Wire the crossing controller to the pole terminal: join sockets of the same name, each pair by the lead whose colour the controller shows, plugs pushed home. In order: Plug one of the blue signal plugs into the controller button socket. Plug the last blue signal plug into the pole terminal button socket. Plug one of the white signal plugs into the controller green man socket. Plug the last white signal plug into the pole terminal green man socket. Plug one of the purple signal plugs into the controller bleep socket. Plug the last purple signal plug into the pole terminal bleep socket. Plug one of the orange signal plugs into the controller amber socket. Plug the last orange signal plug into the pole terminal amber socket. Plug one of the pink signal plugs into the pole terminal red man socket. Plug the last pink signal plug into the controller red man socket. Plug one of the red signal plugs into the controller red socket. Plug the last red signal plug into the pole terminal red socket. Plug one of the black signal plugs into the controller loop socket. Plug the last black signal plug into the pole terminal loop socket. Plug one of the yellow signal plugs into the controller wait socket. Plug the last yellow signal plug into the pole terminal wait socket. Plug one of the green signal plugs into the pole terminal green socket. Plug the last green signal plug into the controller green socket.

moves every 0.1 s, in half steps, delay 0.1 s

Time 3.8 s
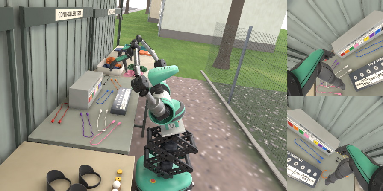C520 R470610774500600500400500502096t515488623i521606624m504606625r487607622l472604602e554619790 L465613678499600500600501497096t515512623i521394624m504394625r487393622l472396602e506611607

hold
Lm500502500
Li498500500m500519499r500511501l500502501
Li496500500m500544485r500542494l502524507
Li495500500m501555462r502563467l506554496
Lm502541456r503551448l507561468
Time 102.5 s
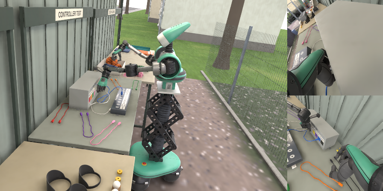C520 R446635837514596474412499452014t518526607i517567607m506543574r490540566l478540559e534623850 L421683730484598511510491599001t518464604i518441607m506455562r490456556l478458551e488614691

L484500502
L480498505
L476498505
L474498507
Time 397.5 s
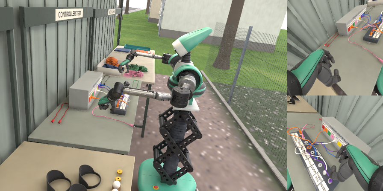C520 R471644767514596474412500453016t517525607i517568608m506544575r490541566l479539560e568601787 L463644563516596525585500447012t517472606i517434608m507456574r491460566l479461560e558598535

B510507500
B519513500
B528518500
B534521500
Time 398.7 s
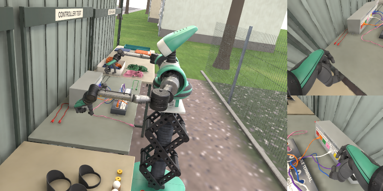C520 R442645750514596474412500453016t517525607i517568608m506544575r490541566l479539560e540601770 L434645546516595525585500447012t517472606i517434608m507456574r491460566l479461560e530598519

hold
hold
hold
hold
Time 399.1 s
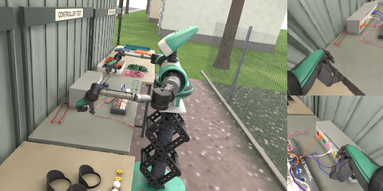C520 R444644751514596474412500453016t517525607i517568608m506544575r490541566l479539560e540601770 L435644547516596525585500447012t517472606i517434608m507456574r491460566l479461560e531598519

hold
hold
L502498502
hold
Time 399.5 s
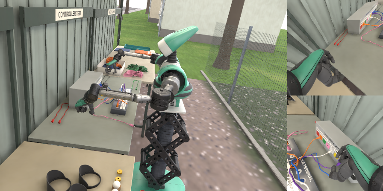C520 R443644751514596474412500453016t517525607i517568608m506544575r490541566l479539560e540601770 L435644546516596525585500447012t517472606i517434608m507456574r491460566l479461560e530598519

R500498496
R503494486500498500500
R511488470500494500500
R522486439500488500500
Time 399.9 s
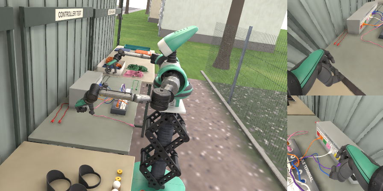C520 R444644749514596474412500453016t517525607i517568608m506544575r490541566l479539560e540601770 L435644546516596525585500447012t517472606i517434608m507456574r491460566l479461560e530598519

R532486411500482500500
R540490390500480500500
R541496382500480500500
R543500378500482500500
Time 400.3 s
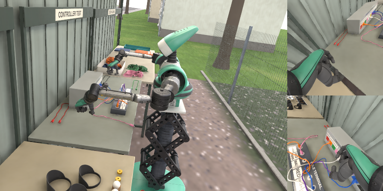C520 R451641730517596477419500442016t517525607i517568608m506544575r490541566l479539560e543600771 L435644546516596525585500447012t517472606i517434608m507456574r491460566l479461560e530598519

R545502378498484500500
R545506378498484500500
R545508380498486500500t500501500i500499500
R545512380500486500500t500503499i500497499m500500499r500500499l500500499
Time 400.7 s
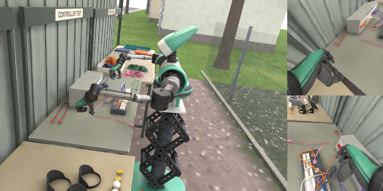C520 R460642705519596479426500433016t517525607i517568608m506544575r490541566l479539560e542601771 L435644546516596525585500447012t517472606i517434608m507456574r491460566l479461560e530598519

R545514380500486500500t500501500i500499500r500499500l501500500e464516489
R547518380498486500500
R547518380498486502500m500500501
R549524382500486500500
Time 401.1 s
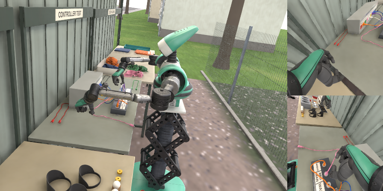C520 R470646680521596481433500426014t517526606i517567608m506544574r490540566l479539559e535604768 L435644546516596525585500447012t517472606i517434608m507456574r491460566l479461560e530598519

R549526384500486500500r500501500
R550532386498486500500
R552538388498486502500e434540449
R554544390500486502500
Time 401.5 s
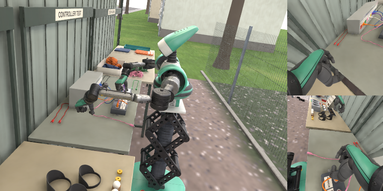C520 R480652656523596483441500419014t517526607i517568608m506544574r490540566l479539560e522613761 L435644546516596525585500447012t517472606i517434608m507456574r491460566l479461560e530598519

R554550394500486502500
R554560402498484500500
R555570412498484500500
R555584426500484500500
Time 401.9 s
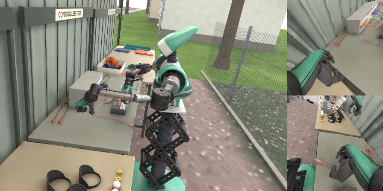C520 R491664634524596486451500413014t517526607i517568608m506544574r490540566l479539560e510623747 L435644546516596525585500447012t517472606i517434608m507456574r491460566l479461560e530598519

R552596440500488502500
R539602462500492502500
R525596483
R512574498
